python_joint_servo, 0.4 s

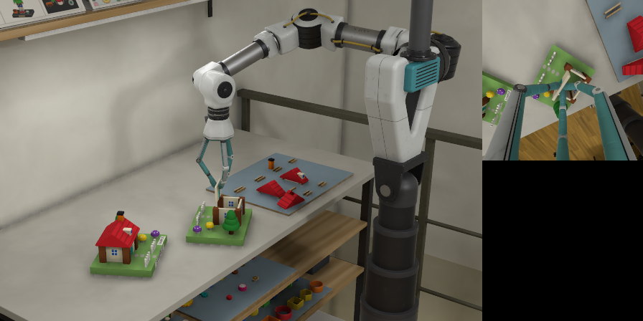R joints 99 -8 -114 71 -73 69 41, 456 217 126, 0 0 -100, -83 -56 0, 1, tips 0 -11 199, 4 3 199, -4 3 199. Torso joints 403. Base. Camera -923 1676 1001, 62 -69 -37, -75 -66 0
arm.servo_j([1.732, -0.144, -1.986, 1.243, -1.276, 1.213, 0.709])
arm.gripper.move(0.001)
arm.move_thumb(0.000, -0.011, 0.199)
arm.move_index(0.004, 0.003, 0.199)
arm.move_middle(-0.004, 0.003, 0.199)
torso.move(0.403)
base.move(0.000, 0.000, 0.000)

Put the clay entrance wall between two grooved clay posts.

arm.servo_j([1.700, -0.150, -1.979, 1.230, -1.304, 1.211, 0.720])
arm.gripper.move(0.006)
arm.move_thumb(0.000, 0.002, 0.194)
arm.move_index(-0.011, -0.007, 0.191)
arm.move_middle(0.012, -0.007, 0.191)
torso.move(0.410)
